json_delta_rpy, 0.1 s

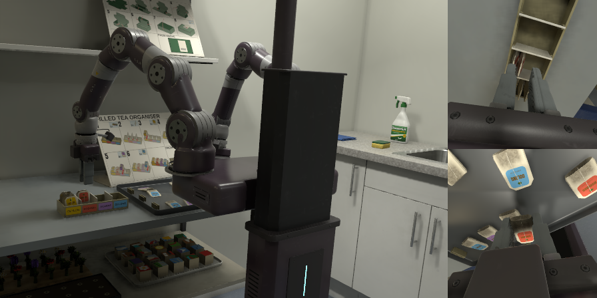R 381 -115 70, -13 15 -98, -48 -87 -7, 30. L 456 333 104, 7 -3 -100, -99 -8 -7, 21. Base. Camera -887 774 475, 79 -58 -18, -58 -81 5

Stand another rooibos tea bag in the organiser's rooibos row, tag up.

{"right": {"position": {"x": 7.6, "y": 19.8, "z": 10.4}, "rotation": {"roll": 3.0, "pitch": 0.9, "yaw": -4.8}, "grip": 0.29}, "left": {"position": {"x": -2.3, "y": -12.5, "z": 9.4}, "rotation": {"roll": -4.2, "pitch": 1.4, "yaw": 8.3}, "grip": 0.44}}
